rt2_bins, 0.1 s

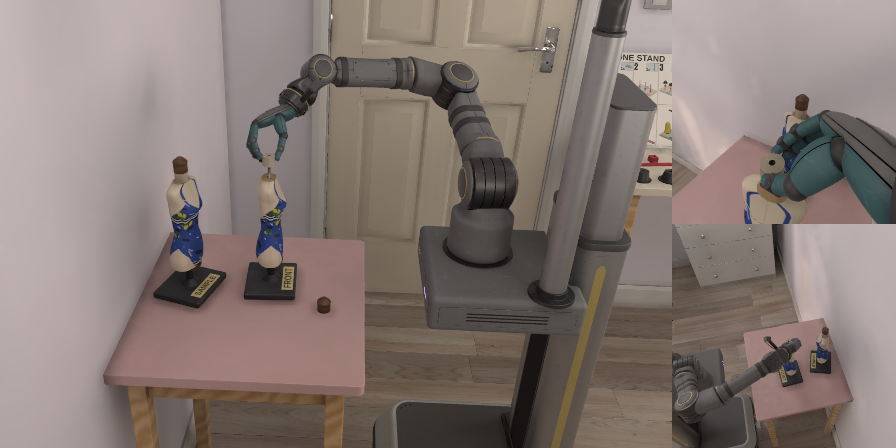R 507 5 1047, -6 67 -74, 99 11 1, 19, tips 13 21 104, 20 53 105, 6 52 105. Base. Camera 343 1286 1627, 1 -87 -50, -100 -3 3

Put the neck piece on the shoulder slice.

0 128 128 126 128 128 128 242 128 128 128 128 128 128 128 128 128 128 128 128
